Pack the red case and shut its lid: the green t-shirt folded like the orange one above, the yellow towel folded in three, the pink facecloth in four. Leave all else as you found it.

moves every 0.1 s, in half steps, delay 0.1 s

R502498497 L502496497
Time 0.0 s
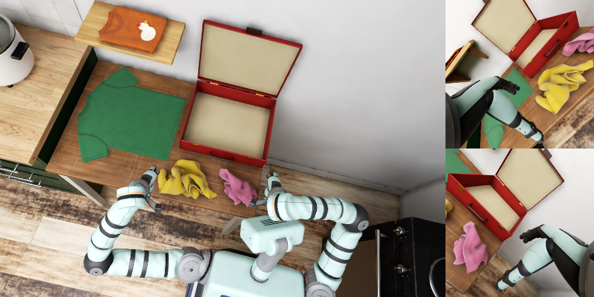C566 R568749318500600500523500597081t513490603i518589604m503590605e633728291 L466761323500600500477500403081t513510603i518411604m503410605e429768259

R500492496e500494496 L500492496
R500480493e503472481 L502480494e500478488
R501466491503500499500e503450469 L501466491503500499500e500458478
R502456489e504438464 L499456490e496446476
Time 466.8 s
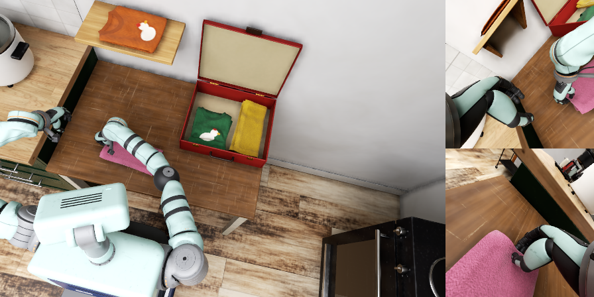C566 R409808379512599496406513531006t514535600i517551603m504555603e480753325 L386751373500600500477500403032t513483604i518438605m503439605e320709306

R507500497499500497500t500502500i500495499m500497500
R507500497498500496500t499500501i500496500
R508500495498500496500
R506500494500500496500
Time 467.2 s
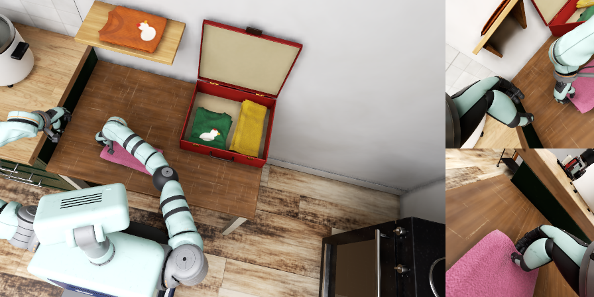C566 R410808378515599495406516531006t514534601i517552604m504554604e479753325 L386751373500600501477500403032t513483604i518438605m503439605e320709306

Rt500508497i500491497m500495499
R505502496t501512495i500487495m500493498
R505502496498500499500t502518491i499484493m500491497
Rt502519490i499483493m500491497
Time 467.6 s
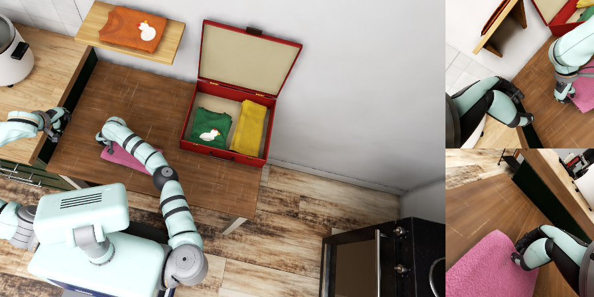C566 R411808378517598495407517531003t515535602i518550604m503551604e478752325 L386751373500600501477500403032t513483604i518438605m503439605e320709306

Rt502520490
Ri500484493
Rt502521490m501493498
R502500497i499484493
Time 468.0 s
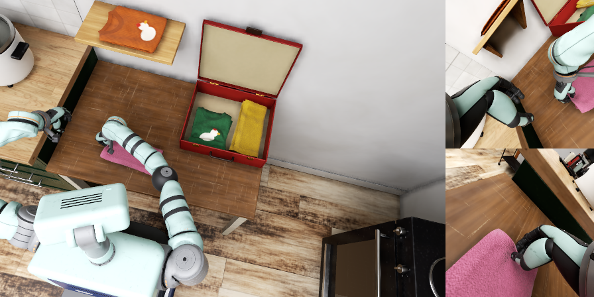C566 R411808378517598495407518531000t515536601i517549604m503548603e478752325 L386751373500600501477500403032t513483604i518438605m503439605e320709306

hold
R502502497t502521490i501483493m500493498
Rm500493497
hold
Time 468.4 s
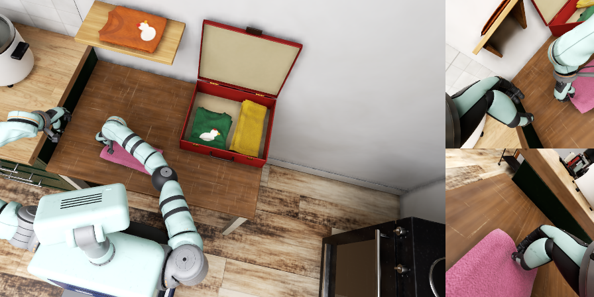C566 R411808378517598495407518531000t514536602i515549604m503548604e478752325 L386751373500600501477500403032t513483604i518438605m503439605e320709306

Rt502521489i501482493m500493497
Ri501481492
Rt502521489m501492497
Rt502522488
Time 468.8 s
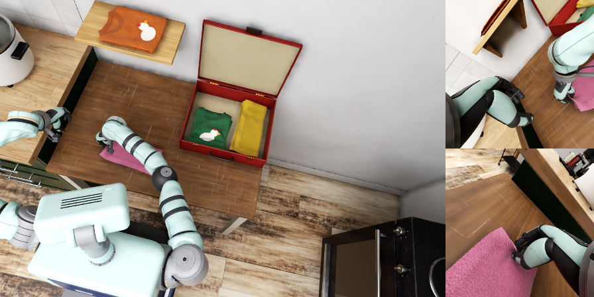C566 R411808378517598495407518531000t513537602i519547605m503548604e478752325 L386751373500600501477500403032t513483604i518438605m503439605e320709306

Rm501491496
hold
hold
R505486496502500501500i502482492
R506474494501500503500e519482512
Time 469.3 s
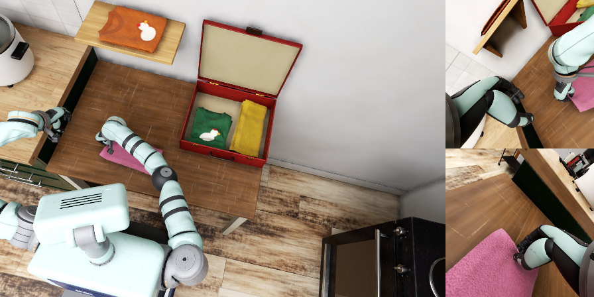C566 R410808378517598495407518531000t510537601i514548604m503548605e478752325 L386751373500600501477501403032t513483604i518438605m503439605e320709306

R508470495501500503500t506522489e520472513
R509466494501500503500e520472510
R510466492501500503500i497483492m501491496e522474509
R511468493501500506500e522480509
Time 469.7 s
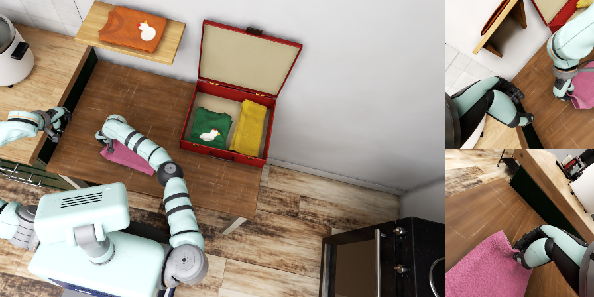C566 R412802378515599496406516531000t511538601i519546604m503547605e483747328 L386751373500600500477500403032t513483604i518438605m503439605e320709306

R514468492501500506500
R517468492501500506500t505522488m500490495
R518472490501500506500i496484492
R520472491501500506500
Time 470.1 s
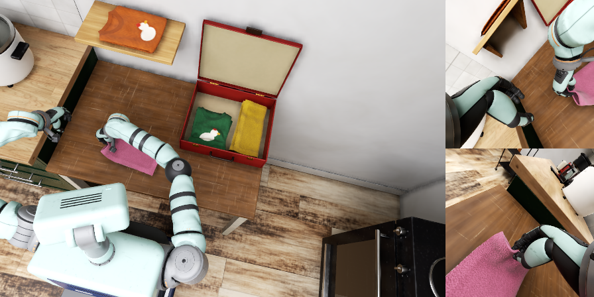C566 R414795377511599497406511531000t511538602i521545604m504548605e493742330 L386751373500600500477500403032t513483604i518438605m503439605e320709306

R523474491501500506500
R523476491501500506500i498483491
R524478489501500506500
R524480489501500506500
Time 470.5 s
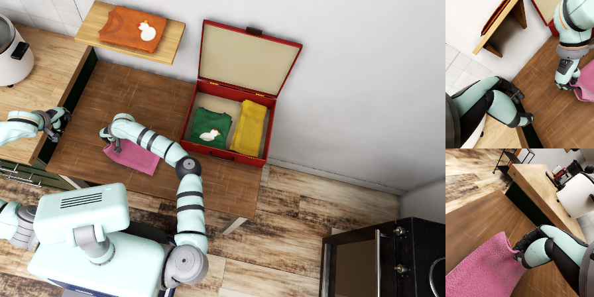C566 R418791375507600498405508532000t509539601i518546605m504548605e499741331 L386751373500600500477500403032t513483604i518438605m503439605e320709306

R526480488501500506500
R529482488501498506500
R531484489501498506500
R528486489501500506500
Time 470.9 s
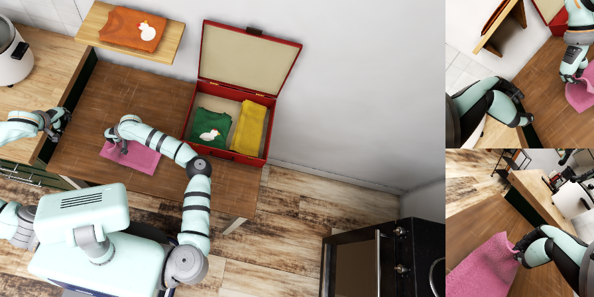C566 R424787373503600500405503531000t509539601i518546605m504548605e508741331 L386751373500600500477500403032t513483604i518438605m503439605e320709306

R517492492
R508496495501500503500
hold
hold
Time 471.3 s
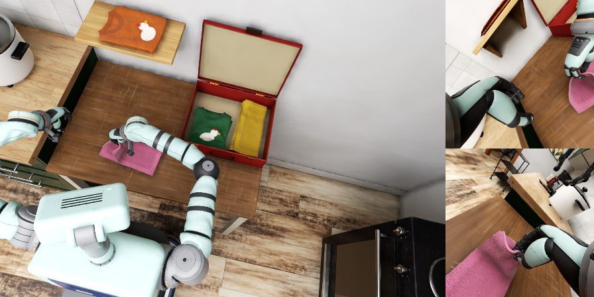C566 R427786372500600501405500531000t509539601i518546605m504548605e514741330 L386751373500600500477500403032t513483604i518438605m503439605e320709306

hold
hold
hold
R501498498
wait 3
R487500501499500497500
